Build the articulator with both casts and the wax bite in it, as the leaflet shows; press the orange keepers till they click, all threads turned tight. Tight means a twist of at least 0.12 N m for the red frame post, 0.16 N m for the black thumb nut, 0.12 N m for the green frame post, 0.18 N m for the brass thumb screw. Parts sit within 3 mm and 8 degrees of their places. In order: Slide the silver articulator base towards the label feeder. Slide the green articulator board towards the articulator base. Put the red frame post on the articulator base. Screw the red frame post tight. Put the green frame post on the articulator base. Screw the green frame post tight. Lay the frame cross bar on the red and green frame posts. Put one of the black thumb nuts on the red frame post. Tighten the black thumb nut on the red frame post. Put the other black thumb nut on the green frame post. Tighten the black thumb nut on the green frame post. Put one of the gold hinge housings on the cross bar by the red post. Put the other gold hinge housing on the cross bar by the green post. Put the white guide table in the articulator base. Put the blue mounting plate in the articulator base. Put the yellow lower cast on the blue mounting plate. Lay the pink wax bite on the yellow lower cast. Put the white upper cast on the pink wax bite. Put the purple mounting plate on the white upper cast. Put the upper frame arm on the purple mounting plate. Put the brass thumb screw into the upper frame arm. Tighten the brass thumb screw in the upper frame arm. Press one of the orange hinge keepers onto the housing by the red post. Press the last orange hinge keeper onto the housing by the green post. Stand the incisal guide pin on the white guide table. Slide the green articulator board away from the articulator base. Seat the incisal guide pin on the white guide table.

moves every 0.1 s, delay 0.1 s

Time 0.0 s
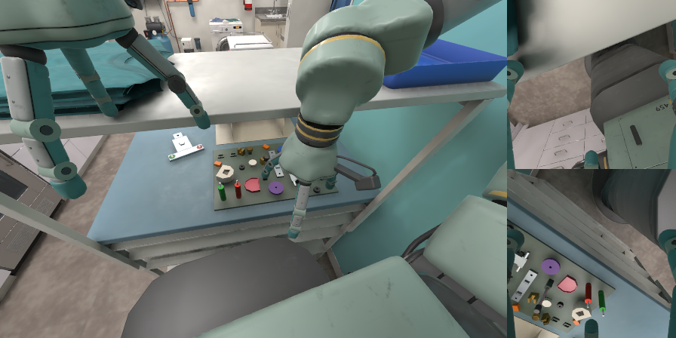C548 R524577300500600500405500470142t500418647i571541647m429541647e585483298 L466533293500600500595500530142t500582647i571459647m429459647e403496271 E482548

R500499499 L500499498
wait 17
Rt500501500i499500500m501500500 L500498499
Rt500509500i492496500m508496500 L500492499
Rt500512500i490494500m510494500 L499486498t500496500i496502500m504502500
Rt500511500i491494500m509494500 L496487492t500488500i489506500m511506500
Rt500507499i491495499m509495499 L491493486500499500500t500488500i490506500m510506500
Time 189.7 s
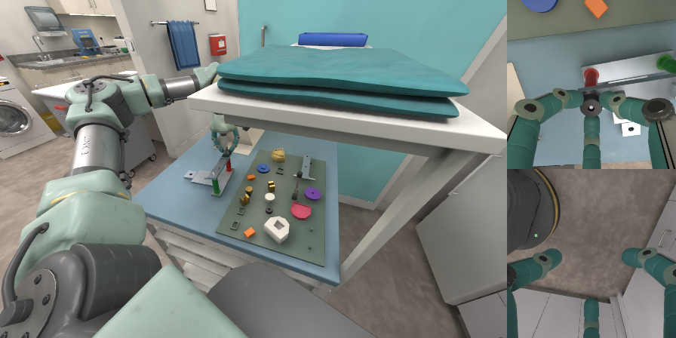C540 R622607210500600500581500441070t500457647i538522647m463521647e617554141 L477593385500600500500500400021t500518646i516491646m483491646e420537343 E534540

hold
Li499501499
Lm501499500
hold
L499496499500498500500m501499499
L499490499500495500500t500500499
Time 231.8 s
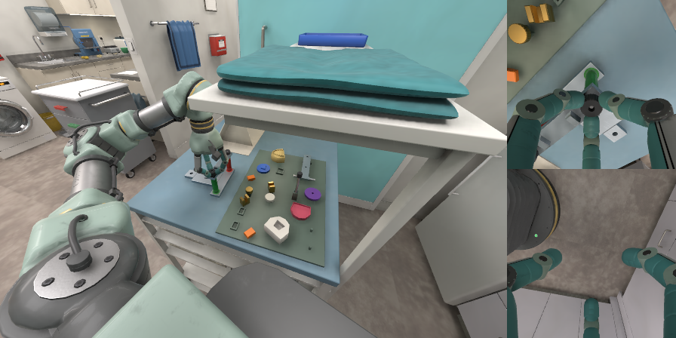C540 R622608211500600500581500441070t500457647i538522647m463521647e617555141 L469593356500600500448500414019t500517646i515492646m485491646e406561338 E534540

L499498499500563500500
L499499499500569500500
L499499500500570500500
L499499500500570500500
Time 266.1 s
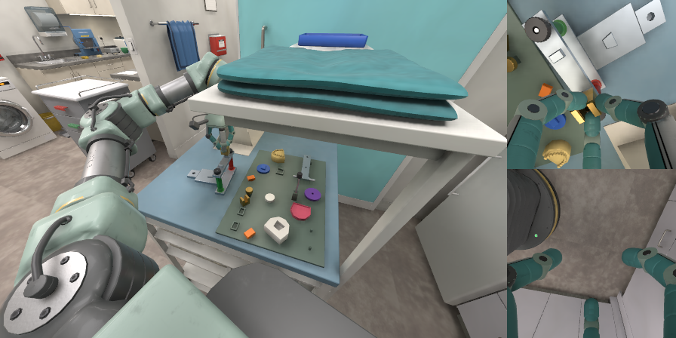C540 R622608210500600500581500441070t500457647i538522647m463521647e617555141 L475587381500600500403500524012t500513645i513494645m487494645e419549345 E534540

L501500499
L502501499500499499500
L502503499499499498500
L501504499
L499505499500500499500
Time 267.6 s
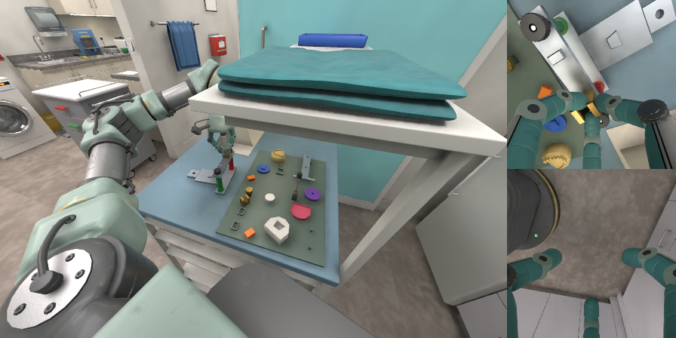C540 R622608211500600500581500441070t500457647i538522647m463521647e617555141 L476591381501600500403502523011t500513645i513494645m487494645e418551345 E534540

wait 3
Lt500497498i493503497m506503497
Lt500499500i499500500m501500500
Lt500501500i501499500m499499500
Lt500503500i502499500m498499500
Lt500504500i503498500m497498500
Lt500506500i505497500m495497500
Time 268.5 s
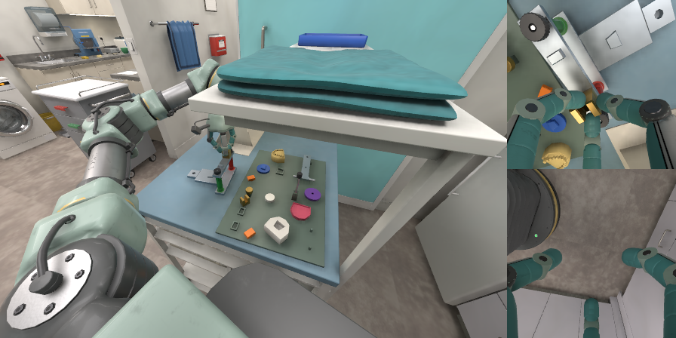C540 R622608211500600500581500441070t500457647i538522647m463521647e617555141 L476591381501600499403501523016t500515645i515493645m485493645e418551345 E534540

Lt500506501i506495501m494496501
Lt500505501i505495501m496497501
L500494498t500503501i502498501m498498501
L500484498t500502501
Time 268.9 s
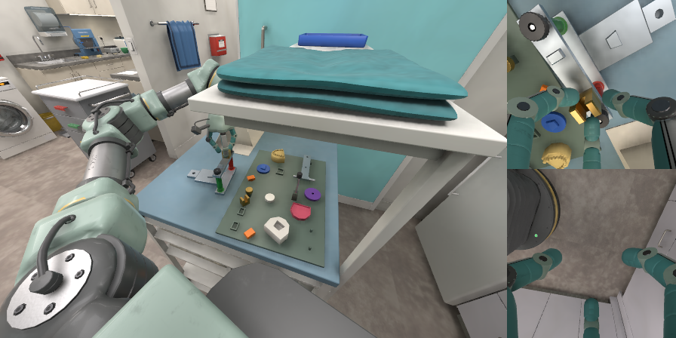C540 R622608210500600500581500441070t500457647i538522647m463521647e617555141 L476591381501600499403501523030t500522646i521488646m480489646e418551345 E534540

L501475496499504501500t500503501i501499501m498498501
L503472491497512503500
L508479481495523503500t500502500i501499500
L515494467493533500500
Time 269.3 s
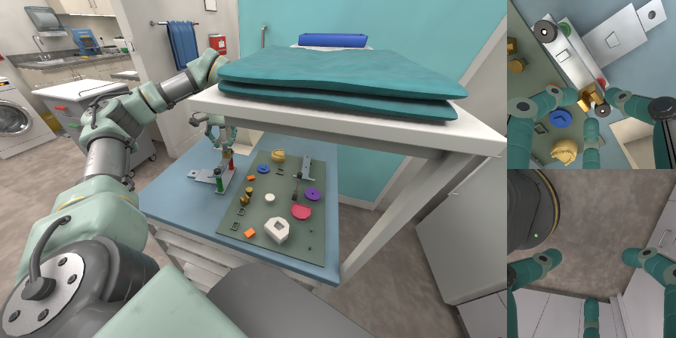C540 R622608210500600500581500441070t500457647i538522647m463521647e617555141 L476584380499600497405500530034t500525647i522487647m478487647e420547345 E534540

L521510455492541495500
L523523448493545489500
L523530447496546485500
L522534447500547485500
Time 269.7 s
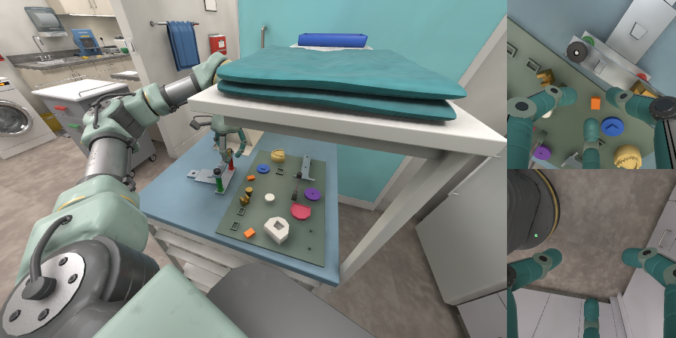C540 R622608210500600500581500441070t500457647i538522647m463521647e617555141 L483587365502599489429509570035t500526647i522487647m478487647e420547346 E534540

L521535448505546489500
L520535450510544497500
L517533459512537503500
L512530472510527506500
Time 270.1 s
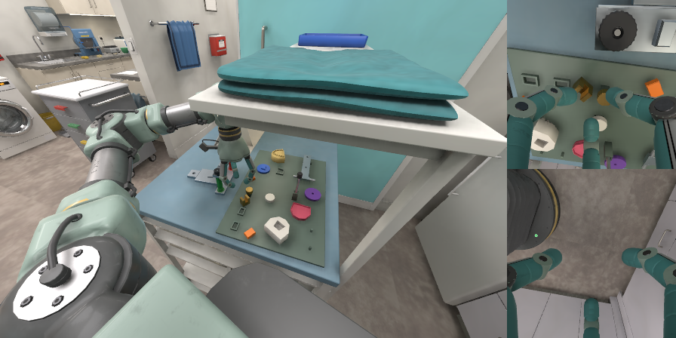C540 R622608210500600500581500441070t500457647i538522647m463521647e617555141 L491599349507600493475509596035t500526647i522487647m478487647e418555345 E534540

L506523485507516506500
L502513493
hold
hold
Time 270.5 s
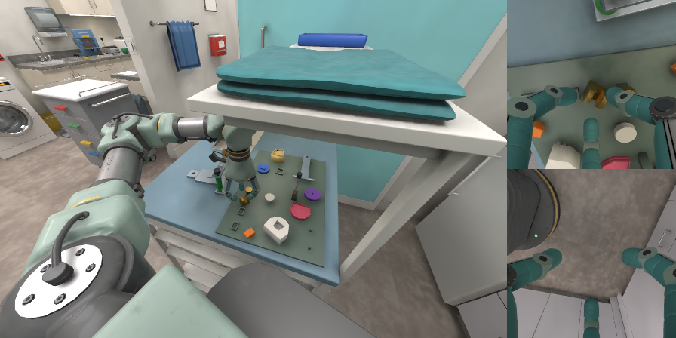C540 R622608211500600500581500441070t500457647i538522647m463521647e617555141 L493607343500600500493500600035t500526647i522487647m478487647e423557347 E534540

hold
hold
L499506499500499500500
L499512499
L499517499500499500500
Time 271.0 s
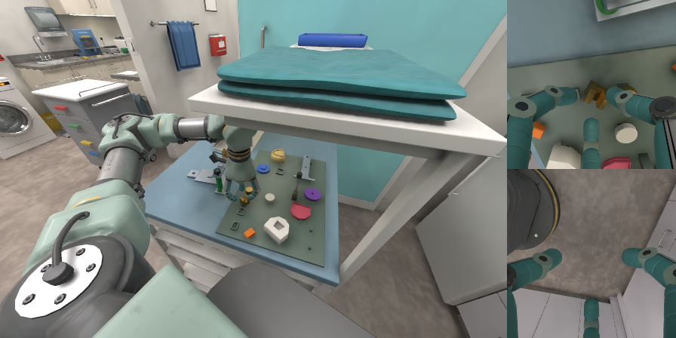C540 R622608210500600500581500441070t500457647i538522647m463521647e617555141 L493607343500600500493500600035t500526647i522487647m478487647e423557348 E534540

L499515499
L499510499
hold
hold
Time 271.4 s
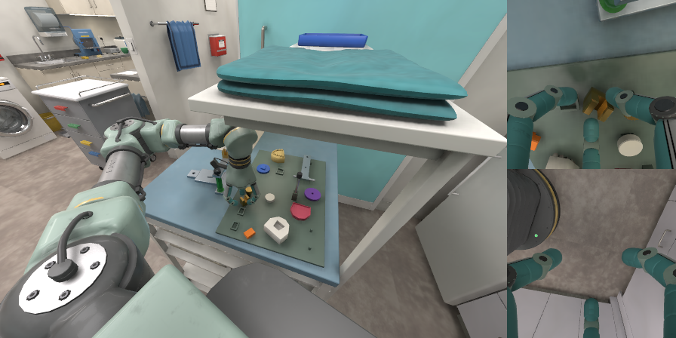C540 R622608210500600500581500441070t500457647i538522647m463521647e617555141 L493612343500600500492500600035t500526647i522487647m478487647e423560347 E534540

Lt500496500i497502500m504503500
Lt500488500i490506500m510506500
L499500500t500497499i496503498m505503498
Lt500498500i498501500m503502500
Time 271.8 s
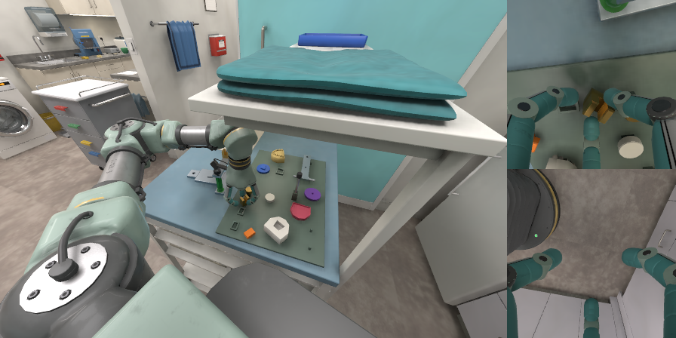C540 R622608211500600500581500441070t500457647i538522647m463521647e617555141 L493613343500600500492500600027t500521647i519489647m482489647e423560347 E534540

Lt500499500i499500500m501501500
Lt500494499i495503499m506504498
Lt500491497i490506496m511506495
Lt500492496i490506495m511507494
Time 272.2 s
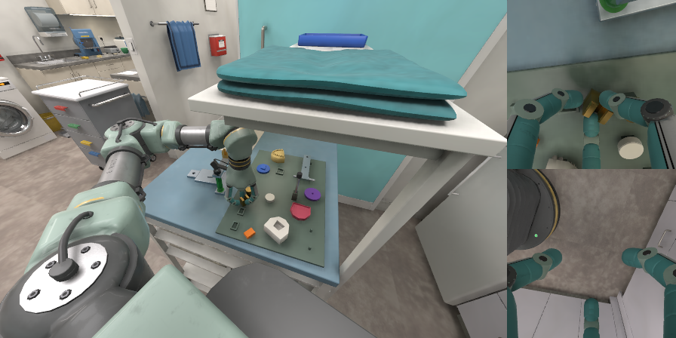C540 R622608211500600500581500441070t500457647i538522647m463521647e617555141 L493613343500600500492500600019t500517646i515491646m485491647e423560347 E534540

hold
Lt500492497i493504497m509508495
Lt500492497i493504497m509508495
hold
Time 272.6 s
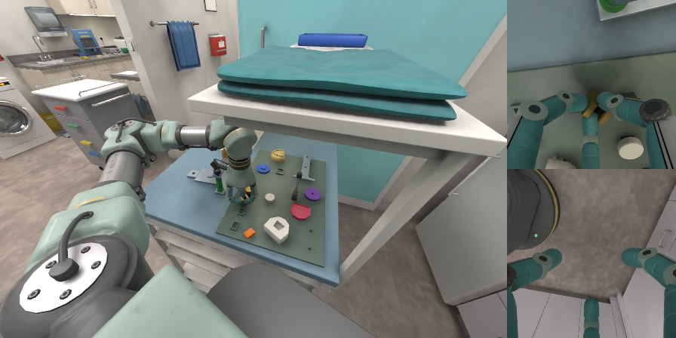C540 R622608210500600500581500441070t500457647i538522647m463521647e617555141 L493613343500600500492500600012t500515646i511494644m488492646e423561347 E534540

Lt500492496i492504496
Lt500491496m510508494
hold
L499495499i492505495m510509494
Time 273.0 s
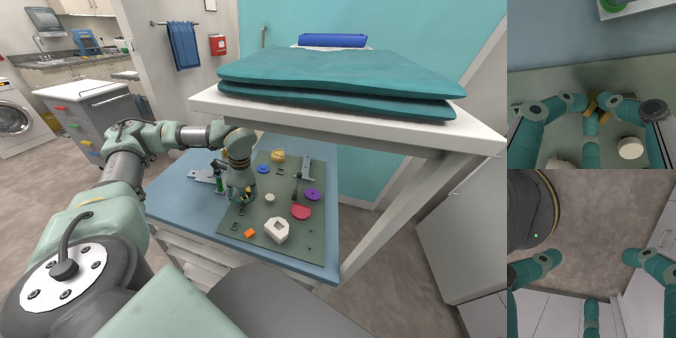C540 R622608210500600500581500441070t500457647i538522647m463521647e617555141 L493613343500600500492500600012t500515646i511494645m488492646e423560347 E534540

L499490499
L494482504497504498500m511509493
L486476513493512494500t500490495
L482464522492522491500
